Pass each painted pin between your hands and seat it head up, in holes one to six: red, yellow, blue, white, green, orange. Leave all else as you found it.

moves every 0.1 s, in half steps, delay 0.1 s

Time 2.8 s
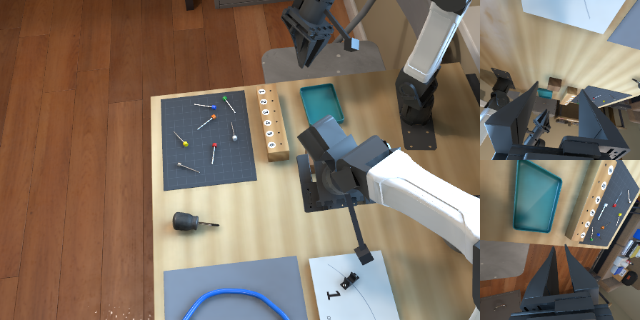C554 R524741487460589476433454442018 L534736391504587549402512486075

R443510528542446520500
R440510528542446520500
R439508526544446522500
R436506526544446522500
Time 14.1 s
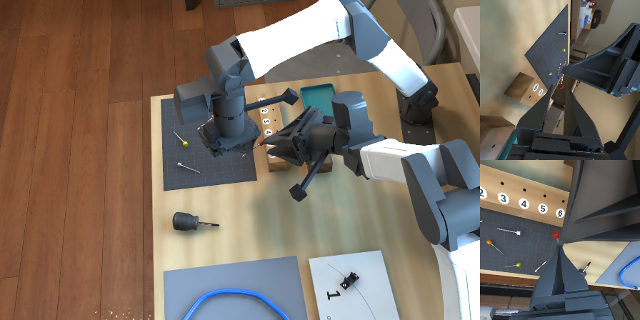C554 R495744432502600492555492417002 L500745432425545548461411523026

R501488499500500503500 L489508511501502499500
R499490499 L487518510500500494500
L480522517
R497492500 L474526522501500493500
L471526522500500494500
L474526520499502496500
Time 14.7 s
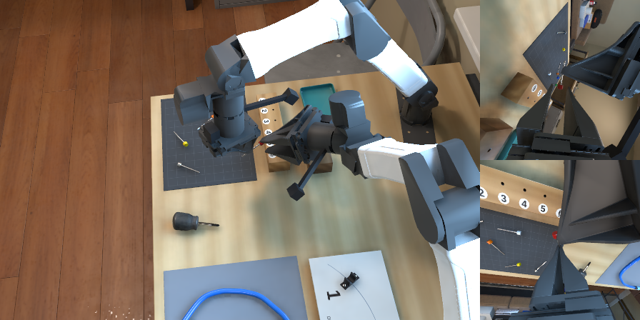C554 R495744432502600492554492416002 L499745433425545548460411522026

L480522514
R494492500
hold
L493512507496502499500
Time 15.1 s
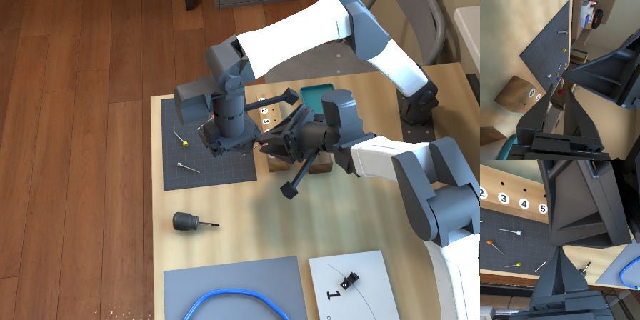C554 R495744432502600492554492416002 L496747435425546548460411521026

hold
L494512506496502499480
hold
hold
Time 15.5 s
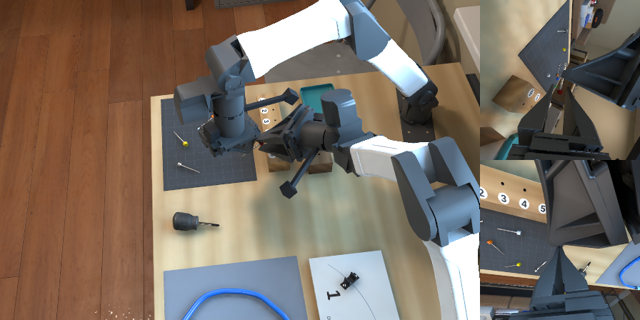C554 R495744433502600492554492416002 L496746435425545549460411521013

hold
R496492499499500504517
hold
hold
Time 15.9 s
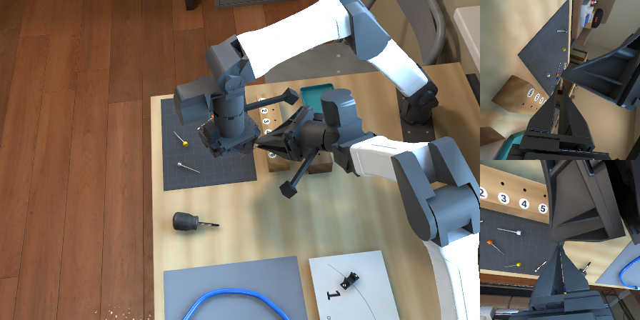C554 R495744433502600492555492417014 L496746435425545549460411521009

hold
R497492500500500503500
R497492503501500499500 L496508507500500497500
R496488510501502496500 L498502510503500494500
R486466522501504504500 L504488518514498489500
R471446536498506516500 L511478528524496479500
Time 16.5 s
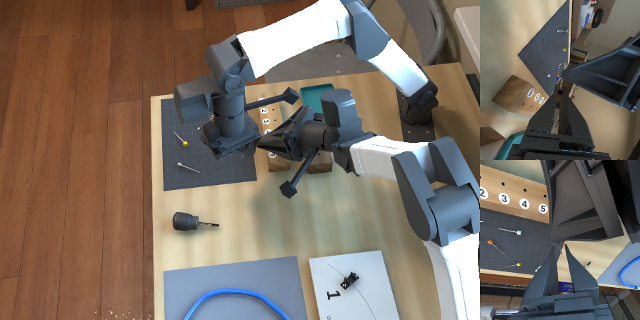C554 R495743433502600492554492416018 L496746435426546549459411521009

R456454560497512523500 L517494537533492468500
R444464580498518530500 L521510544537488458500
R437466593497524534500 L519514545543484452500
R434466596498530538500 L515516544543482449500
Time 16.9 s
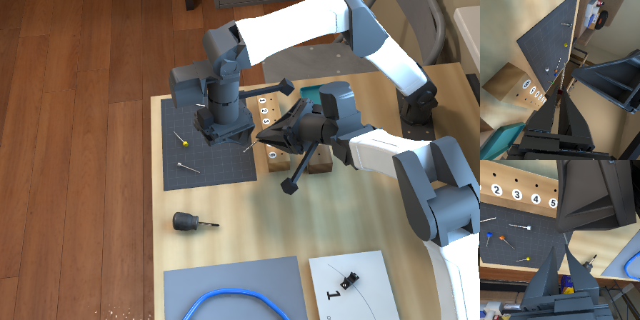C554 R491740439497600491550494413018 L497744439428547552451414509009

R438470591500530537500 L517520543543482447500
R440476584502530537500 L519522543542482445500
R443480581504532535500 L521520544542482445500
R444480580504534535500 L519516545542482445500
